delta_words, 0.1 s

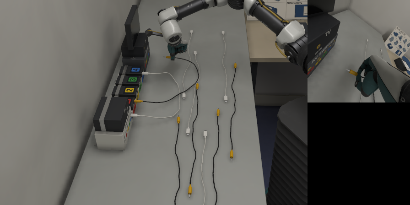R 17 916 1483, -5 100 2, 29 -1 96, 0, tips 17 39 107, 19 51 108, 7 45 64, -10 42 57, -22 42 52. Base. Camera 1815, -5 62 79, 100 8 0

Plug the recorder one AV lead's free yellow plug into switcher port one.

R left 35 down 7 near 23 ccw 9 tipright 1t502513492i502487491m500499503r500500501l501499501 B500500500
